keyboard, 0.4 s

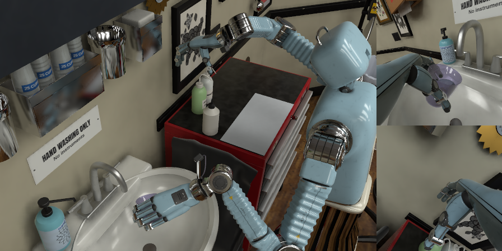R 30 677 1204, 0 100 0, -87 0 49, 108, tips 16 23 126, 25 155 127, 7 155 127, -11 156 122, -28 156 103. L -98 901 715, -28 89 35, 87 9 48, 71, tips 16 -44 128, 25 -132 127, 6 -131 127, -11 -127 122, -28 -128 107. Camera 988, 1 62 78, 100 -1 0

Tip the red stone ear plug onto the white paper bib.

L> a2 f11 s43 k5 e9 l1 x15
